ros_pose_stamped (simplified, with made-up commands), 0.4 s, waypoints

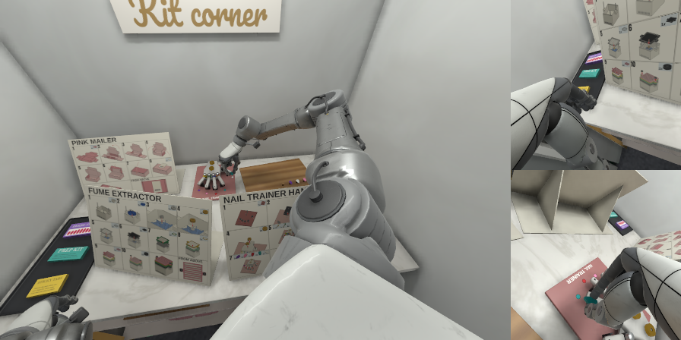R 563 -480 111, -1 0 -100, 42 91 -1, 1, tips 16 38 134, 17 62 135, 7 49 68, -11 47 60. L 469 134 133, 0 0 -100, -100 0 0, 104, tips 9 10 133, 25 -112 135, 6 -113 135, -11 -113 131. Base. Head -53 41. Camera 106 -70 659, 45 -60 -66, -80 -61 0
right_pose: {position: {x: 0.5630, y: -0.4802, z: 0.1107}, orientation: {x: -0.217, y: -0.976, z: 0.002, w: 0.007}}
right_gripper: {position: 0.0013}
right_thumb: {thumb_x: 0.0165, thumb_y: 0.0379, thumb_z: 0.1338}
right_index: {index_x: 0.0174, index_y: 0.0622, index_z: 0.1353}
right_middle: {middle_x: 0.0072, middle_y: 0.0486, middle_z: 0.0677}
right_ring: {ring_x: -0.0109, ring_y: 0.0471, ring_z: 0.0602}
left_pose: {position: {x: 0.4688, y: 0.1340, z: 0.1327}, orientation: {x: -0.707, y: 0.707, z: 0.002, w: 0.001}}
left_gripper: {position: 0.1037}
left_thumb: {thumb_x: 0.0088, thumb_y: 0.0099, thumb_z: 0.1331}
left_index: {index_x: 0.0249, index_y: -0.1125, index_z: 0.1348}
left_middle: {middle_x: 0.0065, middle_y: -0.1126, middle_z: 0.1353}
left_ring: {ring_x: -0.0114, ring_y: -0.1133, ring_z: 0.1313}
base: {forward: 0.0000, left: 0.0000, turn_left: 0.000}
head: {pan: -0.919, tilt: 0.720}

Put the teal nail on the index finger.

right_pose: {position: {x: 0.6011, y: -0.4489, z: 0.0855}, orientation: {x: -0.193, y: -0.981, z: 0.004, w: 0.002}}
right_gripper: {position: 0.0000}
right_thumb: {thumb_x: 0.0174, thumb_y: 0.0488, thumb_z: 0.1301}
right_index: {index_x: 0.0188, index_y: 0.0509, index_z: 0.1317}
right_middle: {middle_x: 0.0072, middle_y: 0.0480, middle_z: 0.0680}
right_ring: {ring_x: -0.0108, ring_y: 0.0465, ring_z: 0.0601}
left_pose: {position: {x: 0.4685, y: 0.1340, z: 0.1327}, orientation: {x: -0.707, y: 0.707, z: 0.001, w: 0.000}}
base: {forward: -0.0003, left: 0.0003, turn_left: 0.000}
head: {pan: -0.917, tilt: 0.721}
